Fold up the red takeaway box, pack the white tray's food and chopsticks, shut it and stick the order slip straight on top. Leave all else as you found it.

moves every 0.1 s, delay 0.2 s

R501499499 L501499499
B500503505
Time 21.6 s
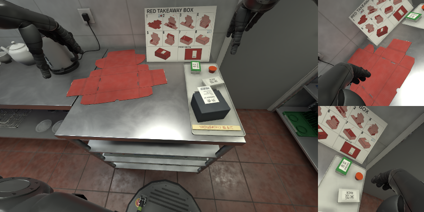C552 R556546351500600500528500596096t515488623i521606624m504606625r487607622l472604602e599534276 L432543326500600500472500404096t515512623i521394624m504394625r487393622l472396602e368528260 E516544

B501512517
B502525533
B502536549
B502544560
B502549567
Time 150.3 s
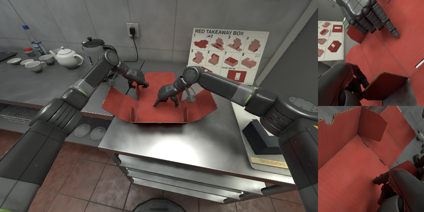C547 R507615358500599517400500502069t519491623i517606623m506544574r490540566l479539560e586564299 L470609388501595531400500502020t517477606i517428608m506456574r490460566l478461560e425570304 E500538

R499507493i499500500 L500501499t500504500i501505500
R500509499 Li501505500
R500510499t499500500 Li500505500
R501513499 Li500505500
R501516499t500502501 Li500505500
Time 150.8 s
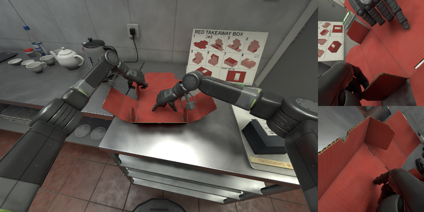C546 R506616353500598517400499502073t515487622i515606624m506544574r490540566l479539560e590564298 L470610389501595531400500502019t517480606i518436608m506457574r490460566l478461560e425570304 E500538

R502516500 Li501505500
Li501505500
Rt502504501 Li500505500
Rt502505501 Li500505500
Ri502501500 Li500501499
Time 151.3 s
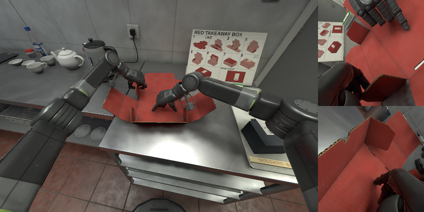C546 R505616353499598518400499502074t514485622i514605624m506544574r490540566l479539560e589565299 L470610390501595531400500502016t517481606i519443608m506457574r490460566l478461560e426571305 E500538

R502516500t502505502 Lt500495499i501505497m500500499r500500499l501500499
Rt502503501 Lt500499501i501503500m500500501r500499500l501500500
Rt502501500i502500500 Lt500497501i500502501m500500501r500500501
Rt502498499 Lt501496501r500500501
Rt502496499i503500500 Lt501495500
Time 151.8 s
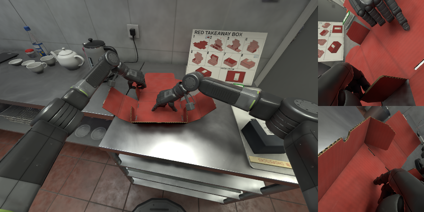C546 R506616353499598518400499502073t514487621i514606624m506544574r490540566l479539560e589565299 L470610389501595531400500502010t517478606i520449607m506457574r490460566l479461559e426570305 E500538

Lt500495500
Lt500495500
Lt500495500
L500495495t500494500
L500487488501500500500t500494500
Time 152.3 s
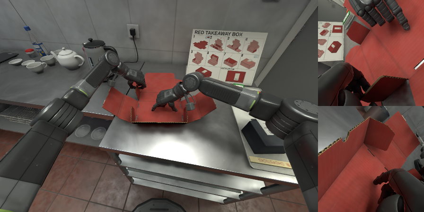C546 R505616353498598518400497502075t515485621i515605623m506544574r490540566l479539560e590565298 L470610389501595531400500502004t517471607i519449608m506457574r490460567l479461560e426570305 E500538

L500484481t500495500
L501485477501500500500t500495499
Ri503500500 L501488476501500500500t501496497i501504497m500500499r500500499e473506489
Ri503499501 L501491475501500500500t501490493i502511492m500500497r500500497l500500498e474505488
Ri503497501 L500495474499500499500t502484489i504517487l500500497
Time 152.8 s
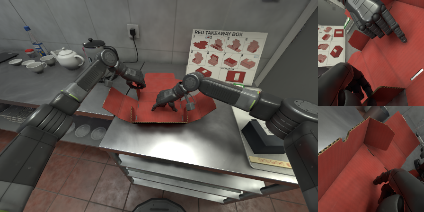C546 R505616353498598518400497502075t515484621i515605623m506544574r490540566l479539560e590565298 L470604382500594533400500502000t517464607i519448608m506457574r490460567l479461560e417573302 E500538

Ri503496502 L501498473497500499500t503482488i504518486m500500497r500500497
Ri502495502 L500502473493500500500t503481488i504518486m500500497r500500497l501500497
Rt501499500i502494502 L500506474489501501500m500500497r500500497
Ri502493502 L501510475486501500500m500500497r500500497l501499498
L501514477485500500500m500500497r500500497l500500498
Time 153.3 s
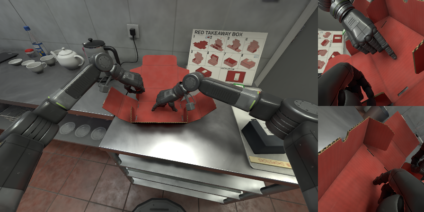C546 R505616353497598518400497502075t515484620i515604624m506544574r490540566l479539560e590565298 L470602369500596529400500501000t517463606i519449608m506457570r490460562l479461556e407576297 E500538

Ri502492502 L500515483487500501500
L500515491492500501500m500500497r500499497l500500498
Ri503491502 L500513496m500499497l500499498
Ri503490503
Ri503489503 Lr499499499l500499499
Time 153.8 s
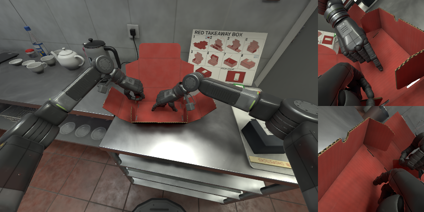C546 R505616354497598518400497502076t514483620i515604624m506544574r490540566l479539560e590565299 L471606361500599513400500502000t516464606i519450608m507456565r491460558l479461553e407577297 E500538

Ri503488503
Ri503488503
Lr500498499l500499499
hold
hold
Rt503501500
hold
Ri504488503
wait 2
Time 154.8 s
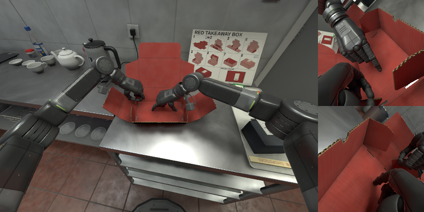C546 R505616354497598518400496502076t514483620i515603624m506544574r490540566l479539560e590565299 L471606361500599513400500502000t515464606i519450607m507454563r490457556l478458551e406578297 E500538

hold
Rt502500501
hold
hold
hold
Rt503500500 Lt506480488
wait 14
Lt507480488
hold
Lt505484491i503513490
L500505501t502494497i501505497
L500502501t499500500i500500501m500500501
L500499501t500501500i500499501
L500495502t500502500i500498501
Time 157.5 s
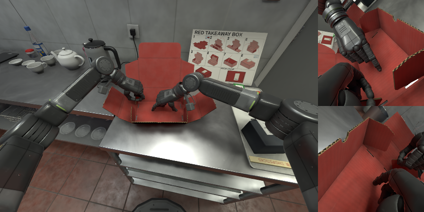C546 R505616354497598518400496502076t515483620i515603624m506544574r490540566l479539560e590565299 L471606360500599513400500502000t516464606i519450607m507454563r490457556l478458551e406578297 E500538

R505516499499500496500 L501484504t500503500i499497500
Rt502500500 L502473507t500506502i499492500m500501502r500501502l500501501
L504469512502500500500t501504500i499490499m500500502r500502504l500501503
L506473518505500500500t501501500i499492500m500501504r500503505l501502506
Rt501500500 L508482528509500500500t501498499m499500506r500501506
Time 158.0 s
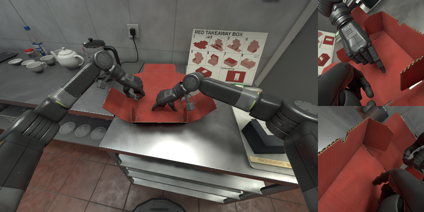C546 R505616353497598518400496502076t515483620i516603624m506544574r490540566l479539560e590565298 L471601361500599511400500502003t516468607i519446608m507454564r490457556l478459551e408574298 E500538

L510491536513500500500t501497500m499500506l500500502e516488509
L511496541516500500500m500501505r500499503l500500502
Ri502488503 L509497540516499500500m500501504r500500502l501501502
L506498526511499500500r500500502l501501503
L503499511505500500500
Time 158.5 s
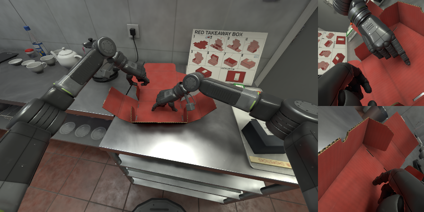C546 R505616353496598518400496502076t515483619i516603624m506544574r490540566l479539560e590565298 L474592376500596527400500502006t517468607i518438608m506456572r490459564l478460557e416568303 E500538

Lr500501501
hold
hold
hold
hold
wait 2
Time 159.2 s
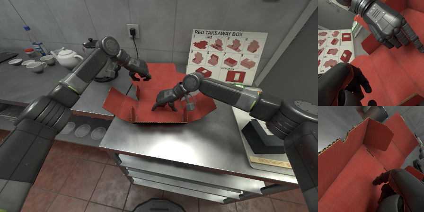C546 R505616353497598518400496502076t515483620i516603624m506544574r490540566l479539560e590565298 L476592383501593536400500501005t517467607i518438608m506456574r490460566l479461559e419567304 E500538

Ri502488503
Rt501500500
L500500501
R504517499 L500505509501500500500
R504518499 L500512519
L501518523501500500500
L500521519501500500500
L500523512
L499524507
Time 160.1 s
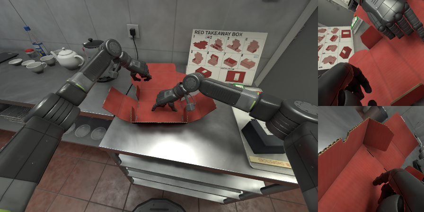C546 R505616353496598519400496502076t514483619i515603624m506544574r490540566l479539560e590565298 L476596389501593537400500501005t517467607i518438608m506456574r490460566l479461559e425566306 E500538

L500519500
L500511494499500500500
L500500487
L500493483
L500489481
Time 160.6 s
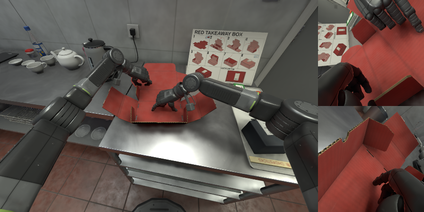C546 R505616353496598518400496502076t514483619i515603624m506544574r490540566l479539560e590565298 L476606391501593537400500502005t517467607i518438608m506456574r490460566l479461559e427570306 E500538

L500489480499500500500
L500490479e479502493
L500493478
L500495477
L500498476t502501500
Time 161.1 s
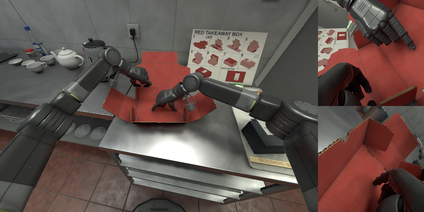C546 R505616353496598518400496502076t514483619i515603624m506544574r490540566l479539560e590565298 L476600381500593537400500501005t516467607i518438608m506456574r490460566l479461559e417573302 E500538

L500500476
L500503477
L500506477t503500500
L500508478t504500500
L500510482
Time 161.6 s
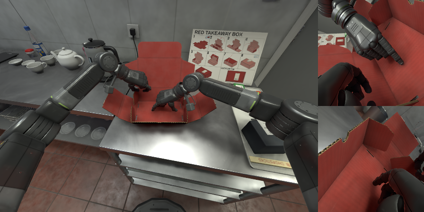C546 R505616353496598518400496502076t514483619i515603624m506544574r490540566l479539560e590565298 L476600369501593537400500502006t516468606i518438608m506456574r490460566l479461559e408576298 E500538

L500510489t501500500
L500507495t499500500
hold
Lt499500500
hold
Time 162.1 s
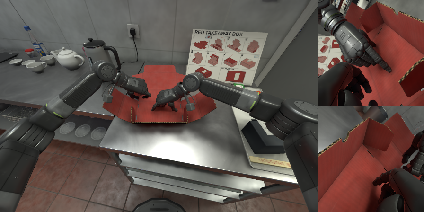C546 R505616353496598519400496502076t514483619i515603624m506544574r490540566l479539560e590565298 L476603363501593536400500501006t519468606i518438608m506456574r490460566l479461559e403579294 E500538

hold
hold
Rt502500501
hold
hold
R505518500
Ri503489503
hold
hold
hold
Rt502501500
hold
Rt503501500
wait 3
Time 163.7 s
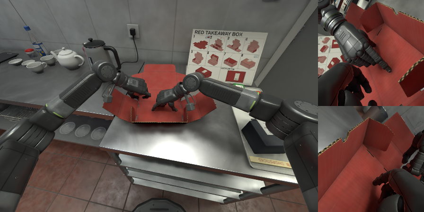C546 R505616354496598519400496502075t515483619i515603624m506544574r490540566l479539560e590565298 L476603363501593536400500501006t518468606i518438608m506456574r490460566l479461559e403580294 E500538

Ri503488503
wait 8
Ri502488503
hold
Rt503500501
hold
hold
hold
hold
L500498501
L499483501t499506501i499494500
L496469503t499510501i499490500
L491469516499500500500t499509501
L485480530498500500500t499506500
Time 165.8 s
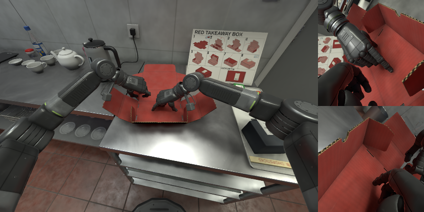C546 R505616354496598519400496502076t515483619i515603625m506544574r490540566l479539560e590565298 L475602363501593536400500501008t518469607i518436608m506456574r490460566l479461559e403579294 E500538

L481489541497500500500
L480494544497500500500t500501499
L485503541
L492511534
L498517520
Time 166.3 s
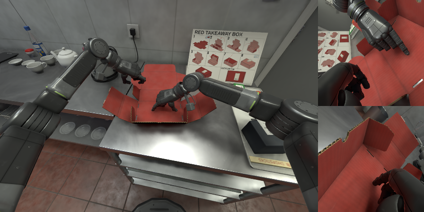C546 R505616354496598519400496501076t515483619i515603625m506544574r490540566l479539560e590565298 L468592377501594533400501502022t517479607i517428608m506456574r490460566l479461559e410570301 E500538

L500519509
L501519502
L501519501e498506498
L502519500
L501517500
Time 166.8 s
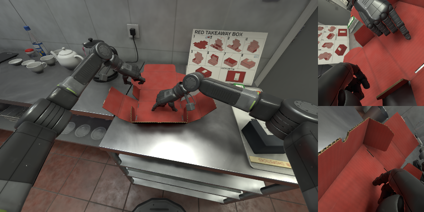C546 R505616353496598519400496501076t515483619i515603625m506544574r490540566l479539560e590565298 L466600386501595532400500501022t517479606i517428608m506456574r490460566l479461559e418569303 E500538

L501512500
hold
hold
hold
hold
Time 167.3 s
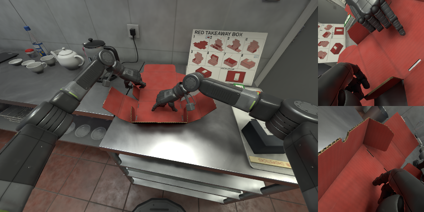C546 R505616354496598519400496501076t515483619i515603625m506544574r490540566l479539560e590565298 L467606386501595533400500501022t517479606i517428608m506456574r490460566l479461559e418572303 E500538

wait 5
Lt500499500i500502499
L501500501t500495500i500506500
L502500501
L503499501i501505500
L504499500t501498500i501506500
L505499500t501498500
L506499500t500497500i500505500
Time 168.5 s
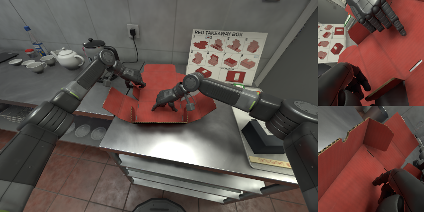C546 R505616354496598519400496501076t515483619i515603625m506544574r490540566l479539560e590565298 L467606386501595533400500501014t517474606i518434608m506456574r490460566l479461559e418572303 E500538

L506499500t500497500i501506500
L505500500t500496500
Lt500496500i501506500
Lt500496500i500506500
L501500501t500496500i500505500
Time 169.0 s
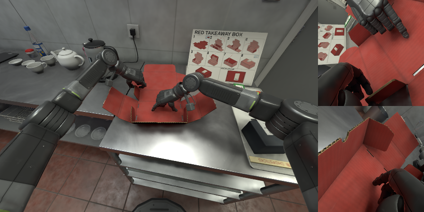C546 R505616354496598519400496501076t515483619i515603625m506544574r490540566l479539560e590565298 L469605386501595533400500501006t517470607i519442608m506456574r490460566l479461559e419571303 E500538

Lt500496500i500504499
Lt500496500
Lt500496499
Lt501494496i502507495m500500499r500500499l500499499
Lt502488491i503514490m500500497r500500497l500500498
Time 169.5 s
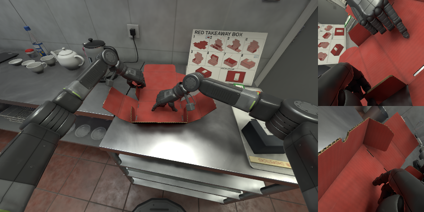C546 R505616354496598519400496501076t515483619i515603625m506544574r490540566l479539560e590565298 L470606386501595533400500501000t517464607i519448608m506456574r490460566l479461559e419571303 E500538

Lt502483488i503518486l501500497
Lm500500497r500500497l501500497
Lt502482489i503519486m500500497r500500497
Lt503482489m500500497r500500497l500500498
Li504519485m500500497r500500497l500500498
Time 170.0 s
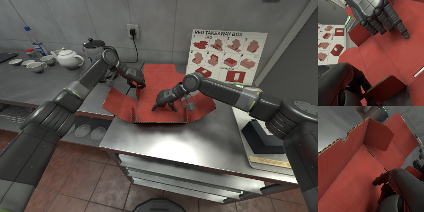C546 R505616354496598519400496501076t515483620i515603625m506544574r490540566l479539560e590565298 L470606386501595533400501502000t517463606i520449608m506456571r490460563l479461556e419572303 E500538

hold
L499498498t503482488m500500497r500499497l500499498
L499494492
L499492487m500500497l500499498
L499493485r499499499
L499495484501500501500
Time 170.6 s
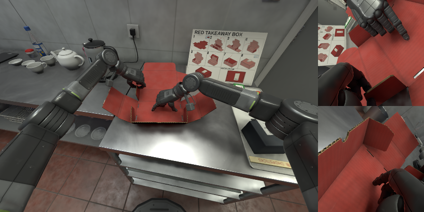C546 R505616354496598518400496501076t515483620i515603625m506544574r490540566l479539560e590565298 L470605384501594533400501502000t517463606i519449608m506456565r490459558l479460553e418572303 E500538

L499496483m500499499r500499499l500499499
L499498482
Ri502488502 L499500482
L499501485500500500500r499498499
L499502491
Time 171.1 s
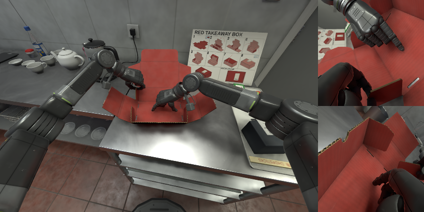C546 R505616354496598518400496501076t515483620i515603625m506544574r490540566l479539560e590565298 L470601377501594535400500502000t518463606i519449608m506455563r490458556l478459551e410574299 E500538

Ri501488503
hold
hold
hold
Ri502488503
hold
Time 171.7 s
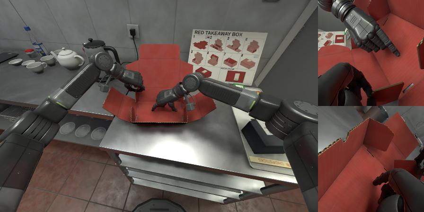C546 R505616354496598519400496501076t515483619i515603624m506544574r490540566l479539560e590565298 L470601373501594535400500502000t518463606i519449608m506455563r490457556l478459551e407576297 E500538

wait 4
L500503495498499501500
L500504490496499501500
L500505486494500500500
L500506486493500500500
L500507487492500500500
L500508488491500501500
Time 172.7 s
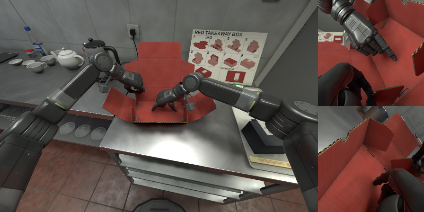C546 R505616354496598519400496501076t515483619i515603624m506544574r490540566l479539560e590565298 L470601370501595532400500501000t518463606i519449608m506455563r490457556l478459551e406576297 E500538

L499509488491500501500
Ri503488503 L500510489491500501500
L500511489491500500500
L500512490491500500500
L500513493
